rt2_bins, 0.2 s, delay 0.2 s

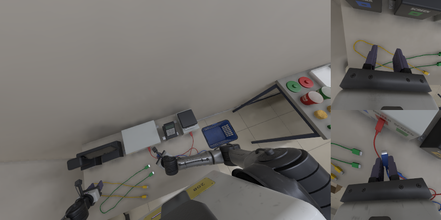R 206 15 105, 39 22 -89, 49 -87 0, 15. L 241 432 130, 41 -9 -91, -21 -98 0, 40. Camera 209 -26 926, 32 -17 -93, -47 -88 0

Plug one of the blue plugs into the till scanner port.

0 135 150 128 128 129 98 255 128 128 128 128 128 128 146
